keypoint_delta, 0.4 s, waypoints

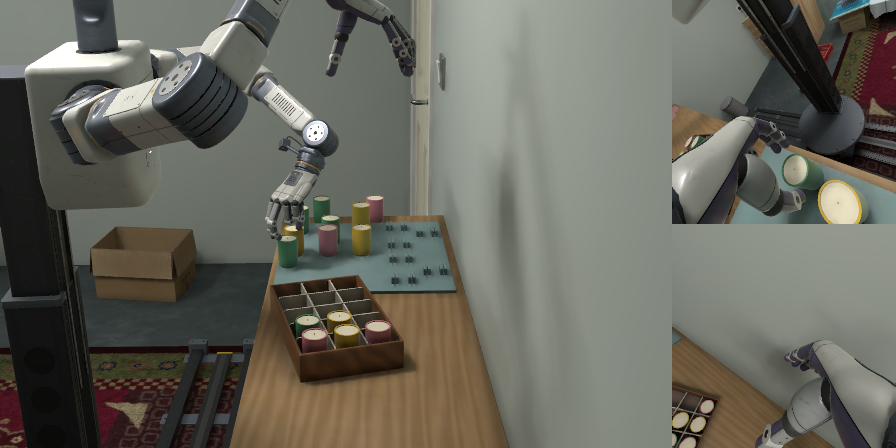R 47 236 1356, 0 100 0, 100 0 6, 96, tips 15 -12 123, 21 106 124, 4 106 125, -13 107 122, -28 104 102. L -126 688 1848, 0 100 0, 66 0 75, 58, tips 15 -10 125, 23 -83 125, 7 -83 125, -10 -40 66, -21 -40 59. Base. Camera 786, -1 34 94, 100 2 0

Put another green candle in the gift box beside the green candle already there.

R500500500 L499523498490501491509501513t500493500i500509500m500509500r500500500l499500499 B500500500
